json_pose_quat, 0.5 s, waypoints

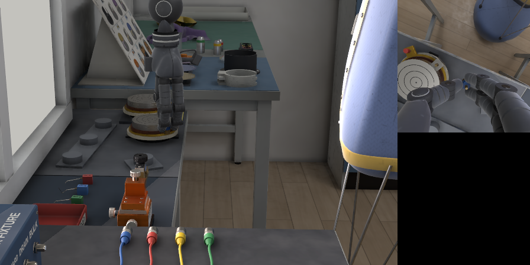R 569 -70 70, 0 -1 -100, -50 86 -1, 3, tips 0 -13 176, 15 10 178, -15 13 178. Camera 200 1361 512, 19 -93 -30, -98 -20 1
{"arm": {"position": [0.569, -0.070, 0.070], "rotation": [0.002, 0.261, -0.965, 0.004], "gripper": 0.003, "thumb": [0.000, -0.013, 0.176], "index": [0.015, 0.010, 0.178], "middle": [-0.015, 0.013, 0.178]}}

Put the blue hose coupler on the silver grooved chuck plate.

{"arm": {"position": [0.573, -0.133, 0.087], "rotation": [0.004, 0.565, -0.825, -0.001], "gripper": 0.000, "thumb": [0.000, -0.008, 0.174], "index": [0.015, 0.008, 0.177], "middle": [-0.015, 0.008, 0.176]}}
